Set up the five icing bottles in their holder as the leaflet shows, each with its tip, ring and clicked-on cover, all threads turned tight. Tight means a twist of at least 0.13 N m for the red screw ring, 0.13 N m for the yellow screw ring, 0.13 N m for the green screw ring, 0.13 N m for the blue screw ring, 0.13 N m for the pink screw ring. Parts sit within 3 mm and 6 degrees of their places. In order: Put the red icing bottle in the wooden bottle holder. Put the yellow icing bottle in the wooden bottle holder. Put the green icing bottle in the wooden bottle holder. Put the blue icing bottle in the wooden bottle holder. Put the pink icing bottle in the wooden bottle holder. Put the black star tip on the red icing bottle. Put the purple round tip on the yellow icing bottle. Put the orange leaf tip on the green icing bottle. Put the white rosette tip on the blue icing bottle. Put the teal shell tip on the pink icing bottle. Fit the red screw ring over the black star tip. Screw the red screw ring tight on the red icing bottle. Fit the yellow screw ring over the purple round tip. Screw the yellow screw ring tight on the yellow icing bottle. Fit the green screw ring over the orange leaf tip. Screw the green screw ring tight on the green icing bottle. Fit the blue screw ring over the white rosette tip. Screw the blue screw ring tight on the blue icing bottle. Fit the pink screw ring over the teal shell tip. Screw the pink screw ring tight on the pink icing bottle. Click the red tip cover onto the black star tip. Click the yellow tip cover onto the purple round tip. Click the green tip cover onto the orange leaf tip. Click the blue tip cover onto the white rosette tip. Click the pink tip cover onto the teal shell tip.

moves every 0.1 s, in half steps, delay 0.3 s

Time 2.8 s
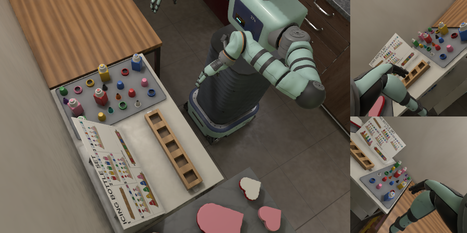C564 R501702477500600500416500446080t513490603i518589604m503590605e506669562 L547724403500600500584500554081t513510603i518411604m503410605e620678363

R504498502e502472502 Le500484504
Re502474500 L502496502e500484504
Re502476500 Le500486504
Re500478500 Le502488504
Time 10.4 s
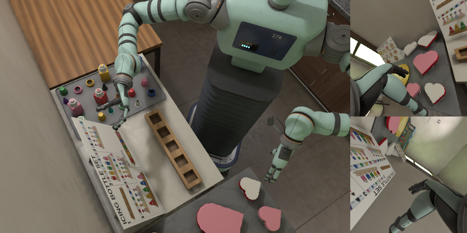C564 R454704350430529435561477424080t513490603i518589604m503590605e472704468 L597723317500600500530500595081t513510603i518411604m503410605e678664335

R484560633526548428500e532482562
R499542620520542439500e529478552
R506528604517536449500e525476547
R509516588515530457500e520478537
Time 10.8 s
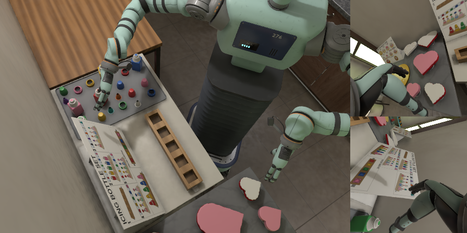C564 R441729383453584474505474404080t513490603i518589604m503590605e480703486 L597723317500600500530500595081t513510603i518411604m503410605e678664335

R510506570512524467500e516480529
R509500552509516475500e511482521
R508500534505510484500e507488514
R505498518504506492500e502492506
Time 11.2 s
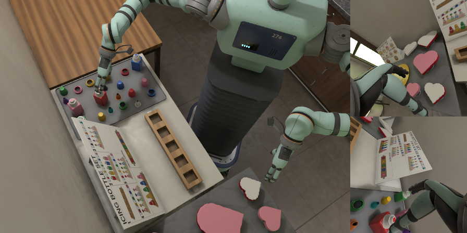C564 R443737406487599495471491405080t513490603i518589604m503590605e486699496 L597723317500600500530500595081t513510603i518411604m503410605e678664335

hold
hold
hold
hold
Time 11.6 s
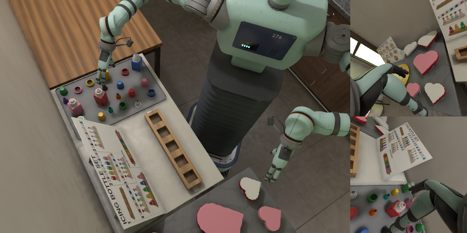C564 R445738415500600500462500408080t513490603i518589604m503590605e489696500 L597723317500600500530500595081t513510603i518411604m503410605e678664335

hold
hold
R504494502
R506492502
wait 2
R500494500m500499500 L506498504
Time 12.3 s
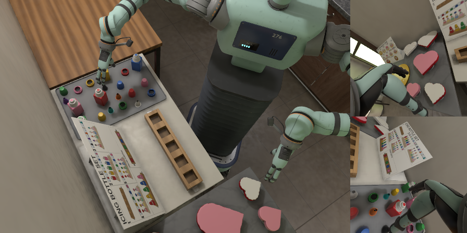C564 R445738415500600500461500408080t513490603i518589604m503590605e488696500 L597723317500600500530500595081t513510603i518411604m503410605e678664335

R500480500t500506501i500494501m500494500 L525498515
R498466498t500511501i500489501m500488500 L546498525
R492478494t500512501i500487501m500488500 L560496536
R485502491t500509500i500492500m500493500 L567496540
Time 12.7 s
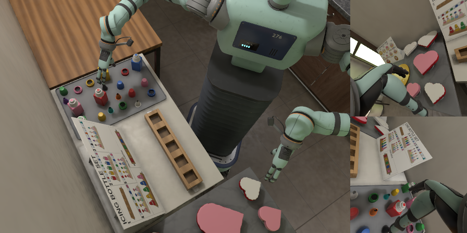C564 R445737415500600500461500408080t513490603i518589604m503590605e488695500 L597723317500600500530500595081t513510603i518411604m503410605e678664335

R475528483t500509500i500495500 L556498533
R465548478t500501500i500500499m500498500 L540498524
R460558476t500504500i500498500 L519498513
R465560478t501516499i500490500m500493500
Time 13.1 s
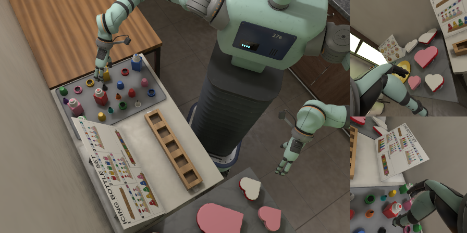C564 R443734413500600500462500408061t513502605i518576606m503577605e486693499 L609723324500600500530500595081t513510603i518411604m503410605e689662342

R475548483t500501500i500498500m500498500
R485534491m500499500 L502498500
R496516498
hold
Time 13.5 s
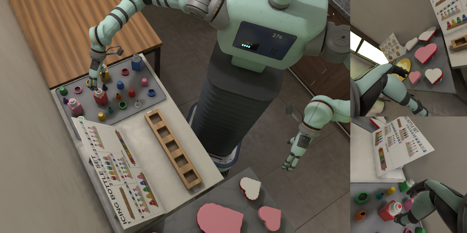C564 R436745409501600500462500408055t513506605i518573605m504575605e482700491 L614723327500600500530500595081t513510603i518411604m503410605e694661346

hold
hold
hold
R502498500
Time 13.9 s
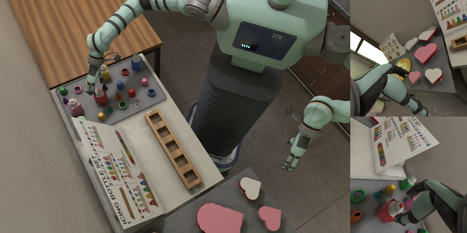C564 R432752407500600500462500408053t513507605i518572605m504573605e482703488 L614723327500600500530500595081t513510603i518411604m503410605e694661346

hold
L504496502
hold
hold
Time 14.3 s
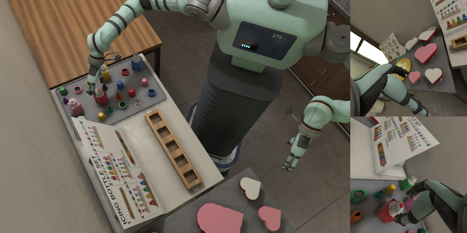C564 R433752407500600500461500408053t513507605i518572605m504573605e482703488 L614723327500600500530500595081t513510603i518411604m503410605e694661346

hold
L502496500
hold
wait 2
R500514502500506500500e508518496 L502498502
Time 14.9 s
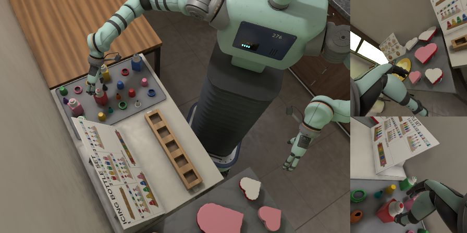C564 R433752407500600500461500408053t513507605i518572605m504573605e482703488 L614723327500600500530500595081t513510603i518411604m503410605e694660346

R500532502500510500500
R500538502
R500538502500502502500
R502538502
R502534500
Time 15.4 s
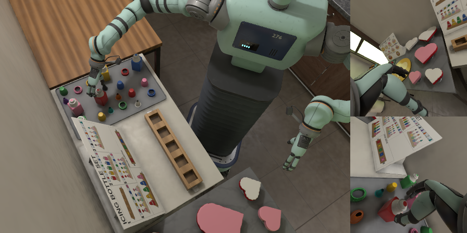C564 R432756407500600500458500409053t513507605i518572605m504573605e483706487 L614723327500600500530500595081t513510603i518411604m503410605e694660346

R502524500
R502512502
hold
hold
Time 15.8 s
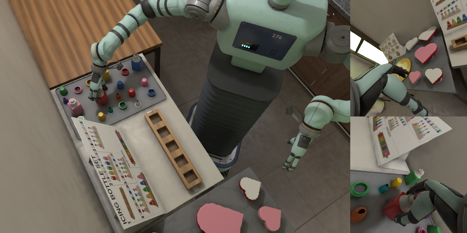C564 R432766407500600500457500410053t513507605i518572605m504573605e486711485 L614723327500600500530500595081t513510603i518411604m503410605e694660346

hold
Rt500505500i500494500m500494500
Rt500511500i500488500m500489500
Rt500511500i500489500m500488500
Rt500501500i500499500m500501500
Rt500508499i500497499m500501499
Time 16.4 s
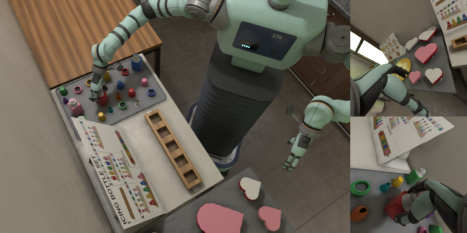C564 R432767407500600500457500410053t513507605i518572605m504573605e486712485 L614723327500600500530500595081t513510603i518411604m503410605e694660346

Rt501517497i500492499m500499499
Rt501519496i500489498m500495498
Rt502521495i499486497m500492498
R502482500i499484497m500491498
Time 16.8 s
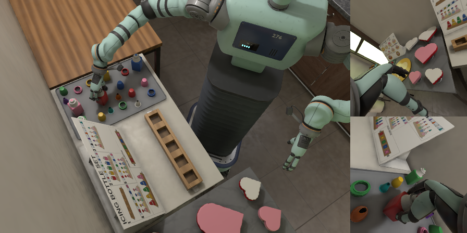C564 R432767407500600500457500410041t513512605i518565605m503567605e486712485 L614723327500600500530500595081t513510603i518411604m503410605e694660346

R502454500
R510440493500502500500
R525444482500504500500
R544460465500506500500e500502496
